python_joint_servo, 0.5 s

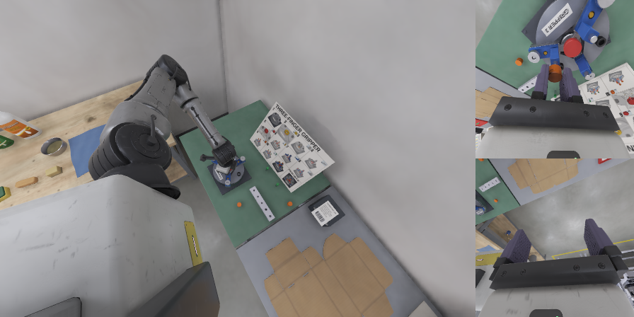R joints 13 122 6 122 128 -89 30, 318 -408 697, 0 0 -100, 0 -100 0, 94. L joints 35 73 -93 130 37 -62 -148, 224 328 190, 0 0 -100, 63 78 0, 22. Torso joints 652. Base. Head 70 66. Camera 180 56 917, 14 38 -91, 94 -34 0
right.servo_j([0.231, 2.135, 0.106, 2.133, 2.226, -1.559, 0.522])
right.gripper.move(0.094)
left.servo_j([0.609, 1.281, -1.617, 2.277, 0.646, -1.088, -2.577])
left.gripper.move(0.022)
torso.move(0.652)
base.move(0.000, 0.000, 0.000)
head.move(1.222, 1.151)

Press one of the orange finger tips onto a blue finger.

left.servo_j([0.590, 1.254, -1.624, 2.228, 0.626, -1.060, -2.576])
left.gripper.move(0.010)
